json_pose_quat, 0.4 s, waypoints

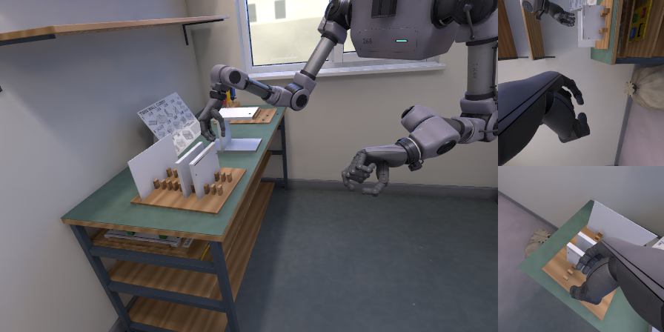R 591 -303 1046, -6 45 -89, 78 -54 -32, 33, tips 15 23 124, 23 71 125, 5 71 125, -13 71 121, -33 72 109. L 479 245 1026, 80 20 -57, -38 90 -21, 6, tips 16 -31 108, 22 -62 110, 5 -43 74, -11 -40 66, -27 -38 59. Base. Camera 953 603 1417, -41 -78 -47, -85 52 -11
{"right": {"position": [0.591, -0.303, 1.046], "rotation": [0.222, -0.873, -0.427, -0.076], "gripper": 0.033, "thumb": [0.015, 0.023, 0.124], "index": [0.023, 0.071, 0.125], "middle": [0.005, 0.071, 0.125], "ring": [-0.013, 0.071, 0.121], "little": [-0.033, 0.072, 0.109]}, "left": {"position": [0.479, 0.245, 1.026], "rotation": [0.463, -0.224, 0.858, -0.003], "gripper": 0.006, "thumb": [0.016, -0.031, 0.108], "index": [0.022, -0.062, 0.110], "middle": [0.005, -0.043, 0.074], "ring": [-0.011, -0.040, 0.066], "little": [-0.027, -0.038, 0.059]}, "base": [0.000, 0.000, 0.000]}

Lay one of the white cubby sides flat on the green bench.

{"right": {"position": [0.638, -0.365, 1.015], "rotation": [0.000, -0.928, -0.373, -0.001], "thumb": [0.015, 0.022, 0.124], "little": [-0.034, 0.072, 0.109]}, "left": {"gripper": 0.007}}
